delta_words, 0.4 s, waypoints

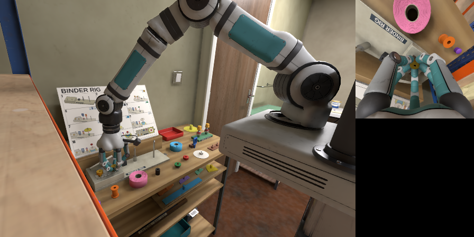R -225 394 549, 0 100 0, -89 0 -46, 17, tips 0 -17 146, 16 -4 146, 10 13 147, -10 14 146, -15 -6 146. Base. Camera 458, 2 31 95, 100 -7 0

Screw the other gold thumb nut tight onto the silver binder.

R right 1 up 1 cw 48 close 15t500511494i482505489m488486490r511487490l518506489
